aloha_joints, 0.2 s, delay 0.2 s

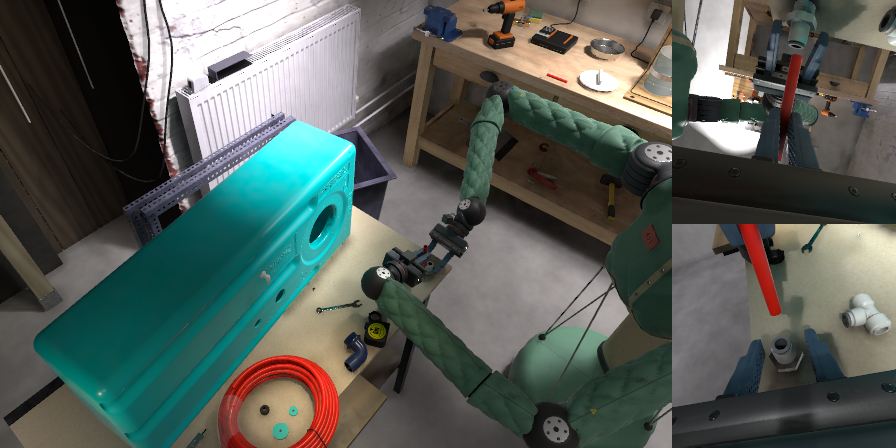R joints 82 61 -101 129 -156 33 62, 709 -142 38, 66 56 -50, 65 -76 0, 45. L joints 72 21 -73 78 146 -88 96, 747 -109 131, -74 -62 -26, 64 -77 0, 11. Torso joints 532. Camera 1086 730 1209, -7 -67 -74, -100 8 2
[1.262, 0.362, -1.280, 1.355, 2.546, -1.541, 1.679, 0.10, 1.431, 1.072, -1.758, 2.253, -2.722, 0.577, 1.079, 0.41, 0.532]

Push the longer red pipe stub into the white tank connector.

[1.257, 0.359, -1.282, 1.359, 2.541, -1.535, 1.678, 0.00, 1.428, 1.073, -1.756, 2.253, -2.726, 0.576, 1.080, 0.41, 0.532]
